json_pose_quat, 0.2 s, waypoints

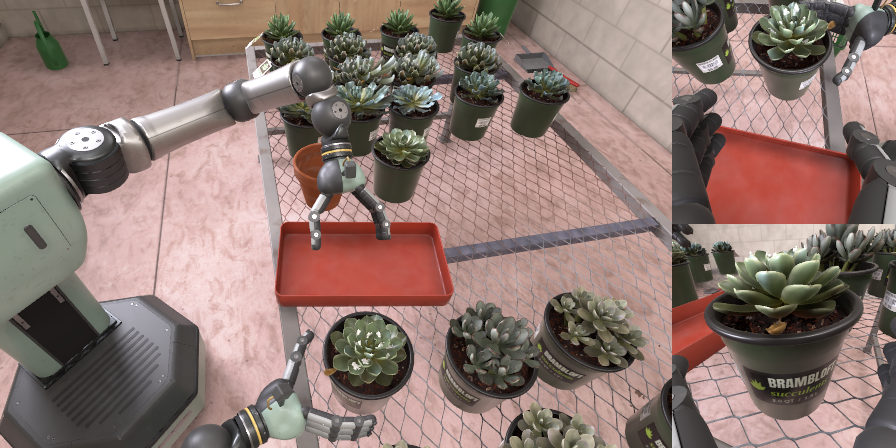R 695 201 113, 41 91 -11, 91 -41 3, 126, tips 0 -94 133, 23 92 135, 0 92 135, -23 92 135. L 585 399 221, 54 -53 -65, -72 -69 -4, 112, tips 0 65 145, 23 -66 147, 0 -65 147, -23 -64 147. Camera 816 -37 801, -35 57 -74, 84 55 3
{"right": {"position": [0.695, 0.201, 0.113], "rotation": [0.354, -0.621, -0.414, -0.564], "gripper": 0.126, "thumb": [0.000, -0.094, 0.133], "index": [0.023, 0.092, 0.135], "middle": [0.000, 0.092, 0.135], "ring": [-0.023, 0.092, 0.135]}, "left": {"position": [0.585, 0.399, 0.221], "rotation": [0.145, 0.833, -0.364, 0.391], "gripper": 0.112, "thumb": [0.000, 0.065, 0.145], "index": [0.023, -0.066, 0.147], "middle": [0.000, -0.065, 0.147], "ring": [-0.023, -0.064, 0.147]}}

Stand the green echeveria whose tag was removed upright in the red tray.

{"right": {"position": [0.693, 0.196, 0.116], "rotation": [0.358, -0.624, -0.405, -0.564], "thumb": [0.000, -0.088, 0.137], "index": [0.023, 0.081, 0.142], "middle": [0.000, 0.086, 0.140], "ring": [-0.023, 0.085, 0.140]}, "left": {"position": [0.621, 0.362, 0.219], "rotation": [0.165, 0.828, -0.377, 0.382], "gripper": 0.126, "thumb": [0.000, 0.074, 0.145], "index": [0.023, -0.077, 0.145], "middle": [0.000, -0.076, 0.146], "ring": [-0.023, -0.075, 0.146]}}
